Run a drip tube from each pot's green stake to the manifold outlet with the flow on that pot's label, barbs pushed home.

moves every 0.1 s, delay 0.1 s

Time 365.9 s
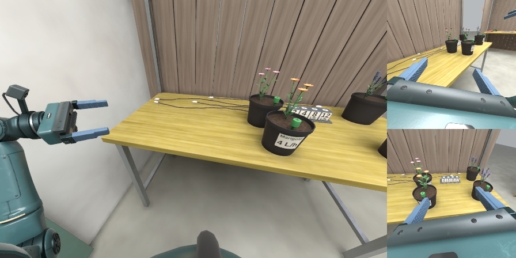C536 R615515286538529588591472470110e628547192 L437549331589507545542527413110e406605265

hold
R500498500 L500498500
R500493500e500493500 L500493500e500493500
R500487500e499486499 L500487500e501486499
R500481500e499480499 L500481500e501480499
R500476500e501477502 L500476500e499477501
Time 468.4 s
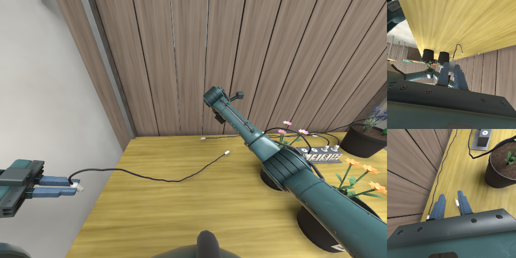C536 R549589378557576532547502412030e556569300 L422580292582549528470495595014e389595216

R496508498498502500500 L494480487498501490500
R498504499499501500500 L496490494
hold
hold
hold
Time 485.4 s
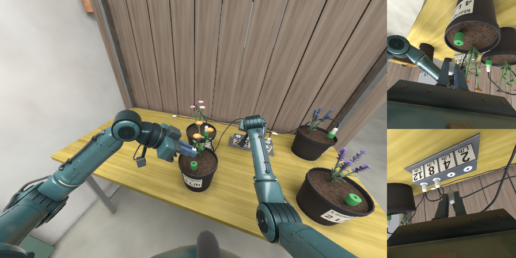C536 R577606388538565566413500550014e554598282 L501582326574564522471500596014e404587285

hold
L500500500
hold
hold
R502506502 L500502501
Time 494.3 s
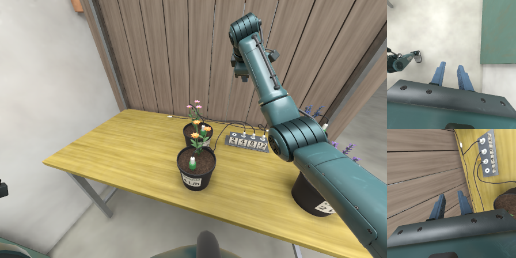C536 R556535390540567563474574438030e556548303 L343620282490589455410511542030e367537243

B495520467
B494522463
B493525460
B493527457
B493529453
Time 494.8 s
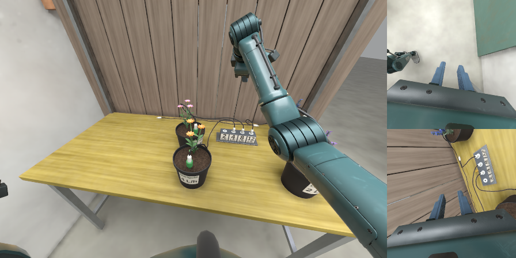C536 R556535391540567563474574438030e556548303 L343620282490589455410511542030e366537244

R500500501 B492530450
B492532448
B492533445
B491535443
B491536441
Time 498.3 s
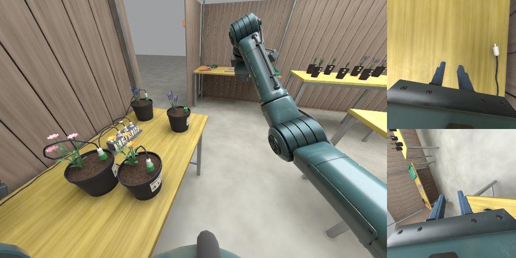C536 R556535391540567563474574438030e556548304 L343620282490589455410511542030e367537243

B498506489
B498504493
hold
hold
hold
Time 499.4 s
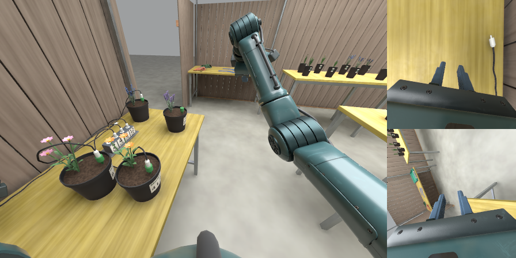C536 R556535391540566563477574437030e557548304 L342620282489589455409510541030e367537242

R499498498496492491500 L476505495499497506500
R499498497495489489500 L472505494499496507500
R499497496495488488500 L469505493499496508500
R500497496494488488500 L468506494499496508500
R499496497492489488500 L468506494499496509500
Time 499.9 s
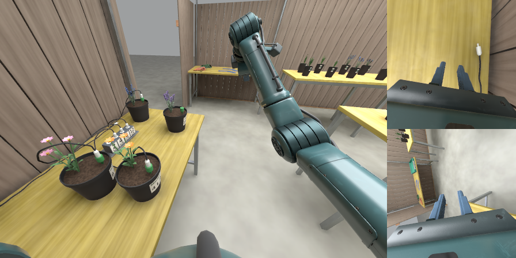C536 R556534389540564566503571430030e560549304 L328623279482586452406500535030e367543244

R497493499491489488500 L469506494500496509500
R496490502491489489500 L469505494500497508500
R495487505492490490500 L470504494499497508500
R494486508492492490500 L474504495499497507500
R495487508494494492500 L481503496499498505500
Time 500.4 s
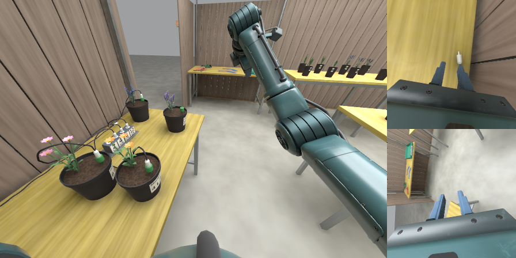C536 R554529390541566564531556423030e557539304 L312625275473582449405486528030e368552247

R496490506496496496500 L488502497500499503500
R499495503498498498500 L495501498500499502500
hold
hold
hold
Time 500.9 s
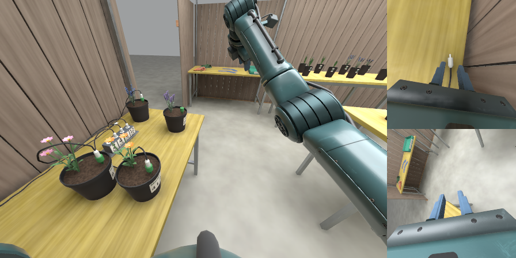C536 R553525392542566562538549422030e555533303 L308626274471581449405483526030e369554248

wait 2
L500500501
Le501506498
L500500501
Le501510497
Le502512495
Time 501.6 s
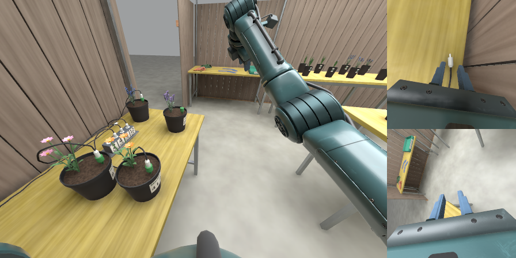C536 R553526392542566562538549422030e555534303 L308626274471581449405483526030e369557248

Le502513496
Le502513498
L500500501e504515497
Le504517499
Le505517499
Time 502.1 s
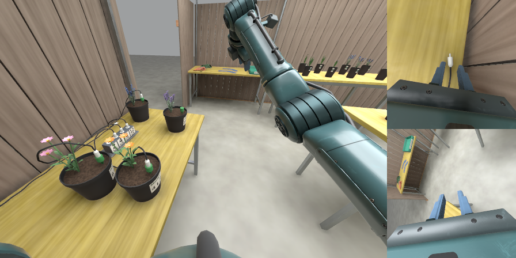C536 R553525392542566562538549422030e555533303 L308626274471581449405483526030e370565246

Le506518500
Le507519501
L500500500e508518502
Le509518504
Le508515505
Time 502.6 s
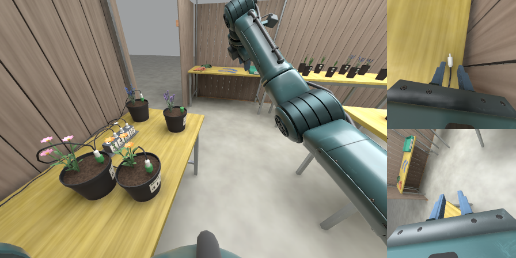C536 R553525392542566562538549422030e555533303 L308626274471581449405483526030e374575247

hold
hold
hold
L497507495500501501508
L494516491
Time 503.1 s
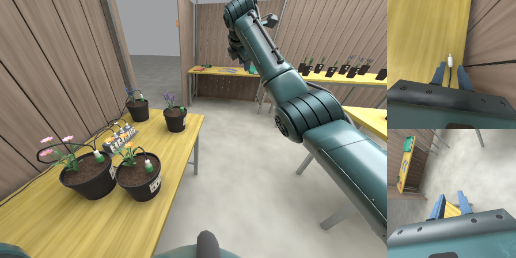C536 R553525392542566562538549422030e555533303 L307627273470581449405482527036e375577247

L493523488
L493524489
L495519493
L497511498
L499505500
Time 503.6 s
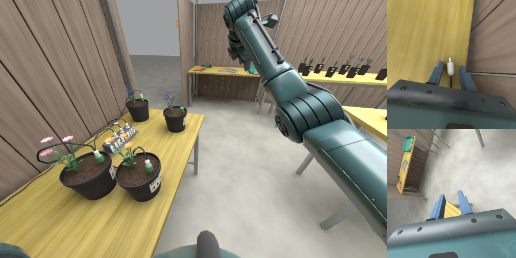C536 R553525392542566562538549422030e555533303 L304637269470580448405482527038e376579249

hold
hold
hold
hold
L500503500501500500462
hold
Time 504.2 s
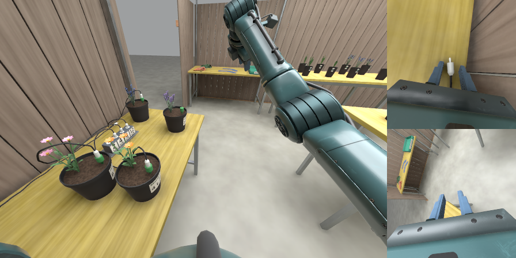C536 R553526392542566562538549422030e554533303 L304637269471581448405483527032e376579249

hold
L499501500500500501500
R499500500
hold
hold
hold
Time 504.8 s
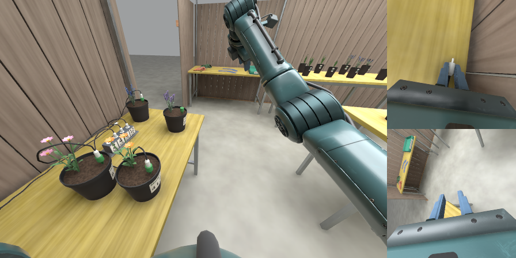C536 R553525392542566562538549422030e555533303 L304637269470580449405482527014e376579248

L501495501
L505490502502500499500
L513487503505500498500
L522486502508501497500
L531490502512500495500
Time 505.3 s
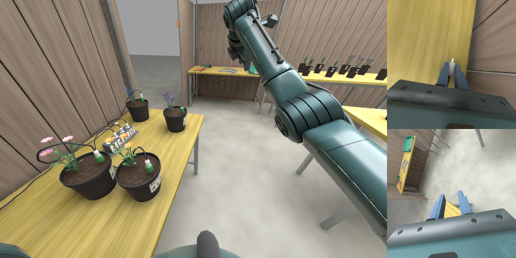C536 R553526392542566562538549422030e555533303 L310632270472585455405482526014e376580240

L538493501515499494500
L541495500516499493500e518527468
L542495500516500493500
L542494501517499493500e521523475
L542493501517499493500e519515472
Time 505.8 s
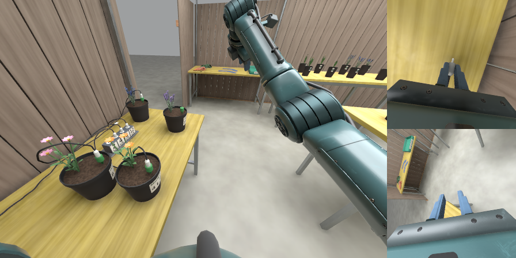C536 R553525392542566562538549422030e555533303 L331628270482597482403485520014e385592222

L542492502517500492500e516509470
L543491502517500492500e516507470
L543490503517499492500e517505470
L543489503517499492500e518503469
L543488503517500492500e519501469
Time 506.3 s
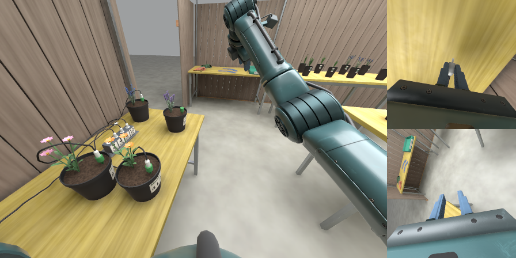C536 R553526392542566562538549422030e555533303 L353623271494599512402492515014e394596206

L542487503517500492500e520500469
L540486503516500493500e522501473
L535487502515500493500e524507481
L526490501511500495500
L517494501507500497500
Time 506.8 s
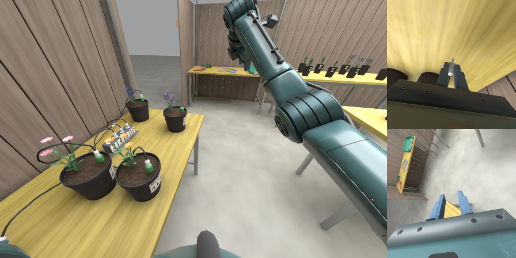C536 R553525392542566562538549422030e555533303 L372616272504592538401498514014e405598194

L508497501504500498500
L502499501
hold
hold
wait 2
B500499503
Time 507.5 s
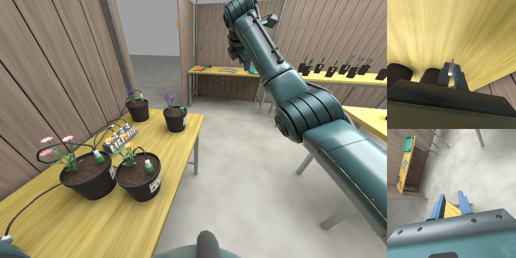C536 R553525392542566562538549422030e555533303 L374615273505591542401500514014e407599194

B499498512
B498496526
B497495539
B496493551
B496491560
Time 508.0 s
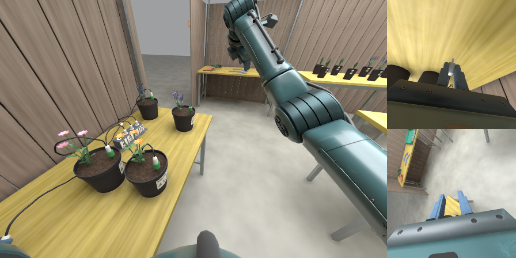C536 R553526392542566562538549422030e555533303 L374615273505591542401499514014e407599194

B495490568
B495489573
B495489576
B495489575
B495490573
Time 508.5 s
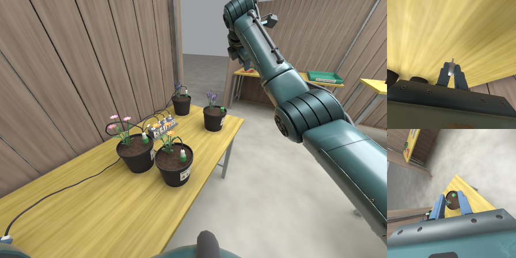C536 R553525392542566562538549422030e555533303 L374615273505591542401500514014e407599194

B495490567
B496491560
B497493550
B497495538
B498497525
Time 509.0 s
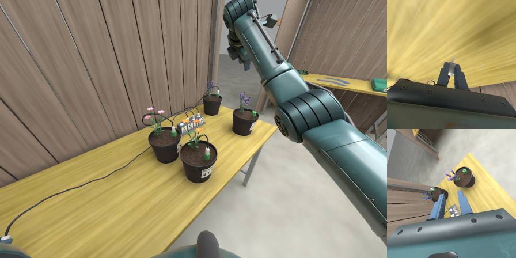C536 R553525392542566562538549422030e555533303 L374615273505591542401499514014e408599194

B499498512
B500500506
B502501512
B503502523
B504503535
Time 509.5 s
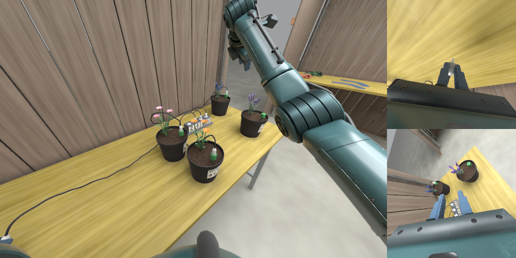C536 R553525392542566562538549422030e555533303 L374615273505591542401499514014e407599194

B504504545
B505504554
B506505562
B507506569
B508507574
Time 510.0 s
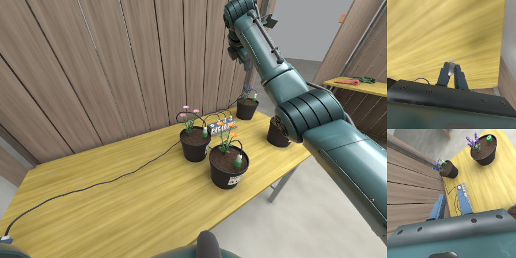C536 R553526392542566562538549422030e554533303 L374615273505591542401499514014e407599194

B508507577
B508507579
B508507580
B508506579
B508506576
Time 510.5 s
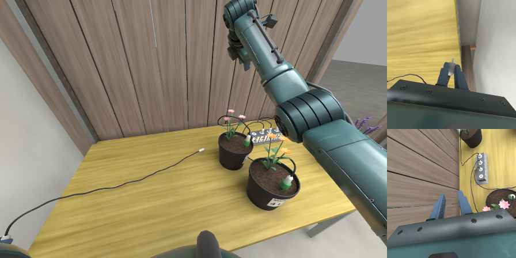C536 R553525392542566562538549422030e555533303 L374615273505591542401500514014e408599194

B508506572
B507506567
B506506560
B505505552
B504503543
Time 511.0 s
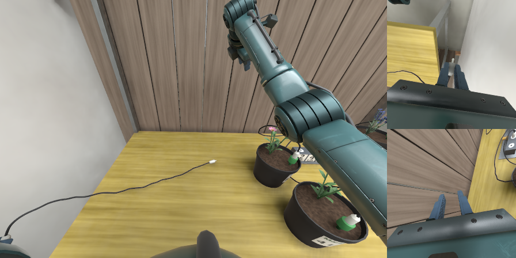C536 R553525392542566562538549422030e555533303 L374615273505591542401500514014e408599194

B503502533
B503502522
B502501511
hold
hold
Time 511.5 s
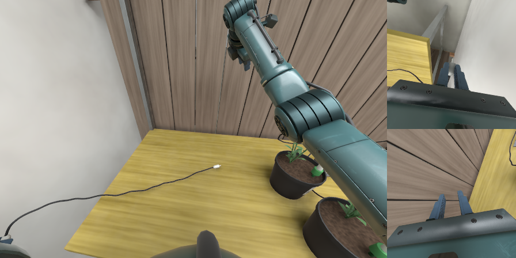C536 R553525392542566562538549422030e555533303 L374615273505591542401500514014e408599194

hold
hold
hold
hold
R499507497
R496515494500499499500
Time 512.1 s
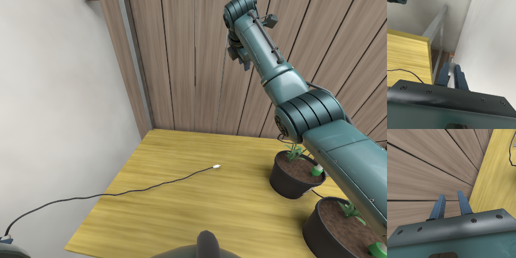C536 R553526392542566562538550422030e555535303 L374615273505591542401499514014e407599194

R494528490500499498500
R492538486500499497500
R489546483499498497500
R488549481499498497500
R487550481499498497500
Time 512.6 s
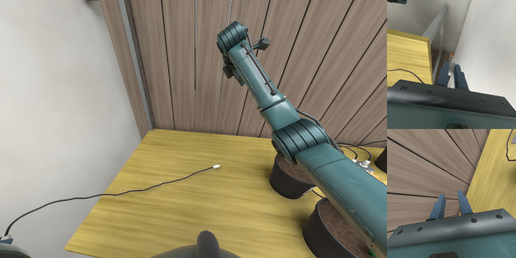C536 R548544385543565563542547423030e560557303 L374615273505591542401500514014e407599194

R487550482498498497500
R487550482497498497500
R487550482497499497500
R486550481496499497500
R486550481496499497500
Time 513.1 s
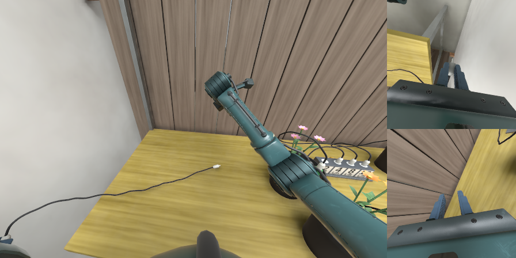C536 R541571375545564562548542423030e562577297 L374615273505591542401499514014e407599194

R486550481495499497500
R486550481495500496500
R485549481495500496500
R485549480494500497500
R486549479494500497500
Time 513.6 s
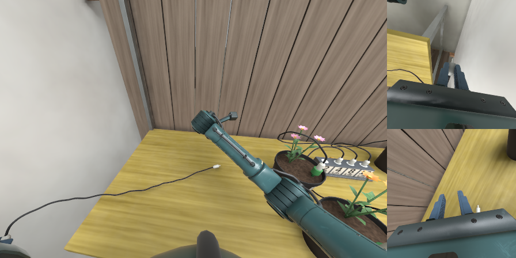C536 R534598364549566557551532420030e560590289 L374615273505591542401499514014e407599194

R487549478494500497500
R488546479493501497500
R489541480493501497500
R491531485495501498500
R495520490
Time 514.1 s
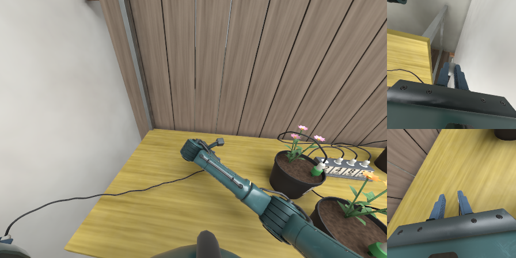C536 R527622353553569549552519416030e556599282 L374615273505591542401499514014e407599194

R497509495499500500500
hold
hold
hold
hold
R505508504500503500505
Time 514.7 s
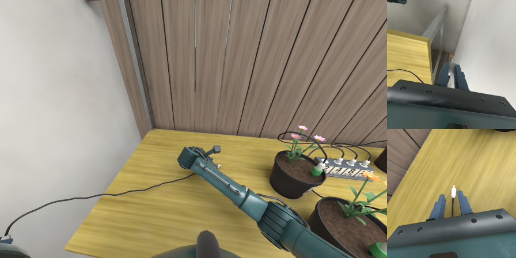C536 R526625351554570548551518416030e555600281 L374615273505591542401499514014e407599194

R509516508500505500500
R511523511500505500500
R510524511500504500500
R507520507
R503513503
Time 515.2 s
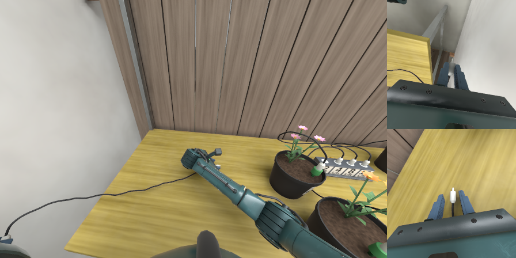C536 R531635356557570543545517412035e554599281 L374615273505591542401499514014e407599194

R500506500
R500505500
hold
hold
hold
R500504500499500501465
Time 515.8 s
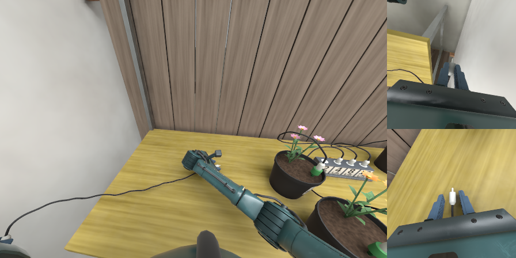C536 R531636356558569543545517412035e553599281 L374615273505591542401499514014e407599194

R500503500
hold
hold
hold
hold
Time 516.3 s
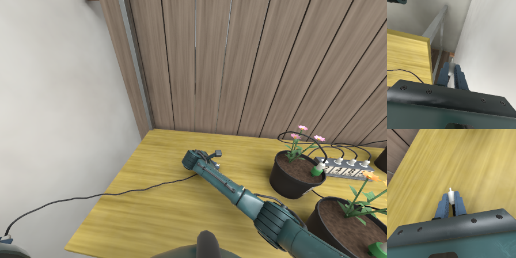C536 R531637356557570543545517412014e553599281 L374615273505591542401499514014e407599194

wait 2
R500495500 L500500502
R499489500500501502500 L500499506501500500500
R499480501500503505500 L501496517504499500500
R499475503501505508500 L502494529506498500500
R500474506501507511500 L503490541508497500500
